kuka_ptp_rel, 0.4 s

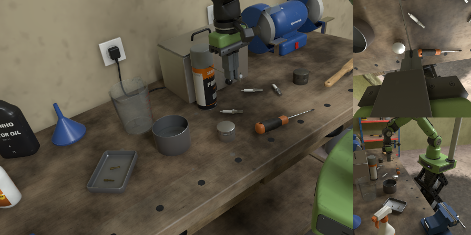R joints 3 37 -14 93 -13 50 11, 451 -75 169, -2 0 -100, -25 -97 0, 4. Torso joints 300. Camera 22 515 551, 62 -53 -57, -72 -68 -15

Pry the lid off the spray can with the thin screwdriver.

PTP_REL {A1 8.23, A2 10.13, A3 10.92, A4 -25.13, A5 -3.57, A6 29.93, A7 6.21}
GRIP(0.0)
